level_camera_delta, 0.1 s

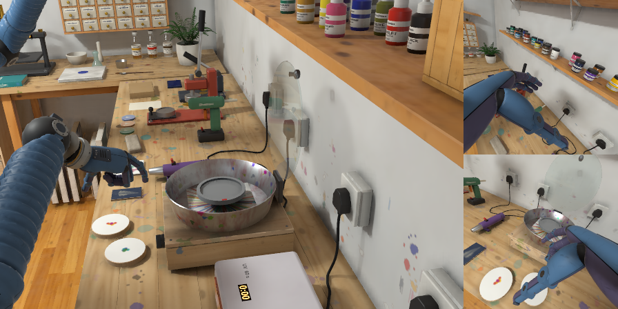R -289 518 940, -8 88 47, 97 -3 22, 85, tips 15 -27 139, 15 111 142, 7 34 80, -9 31 71. L -293 127 1424, 82 54 -20, -23 -1 -97, 116, tips 15 27 139, 23 -111 142, 6 -111 142, -11 -111 137. Camera 701, -1 43 90, 100 3 0

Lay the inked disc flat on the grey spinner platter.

R480544525497492501500i500500500m500500500r500500501 L500500500500500500500
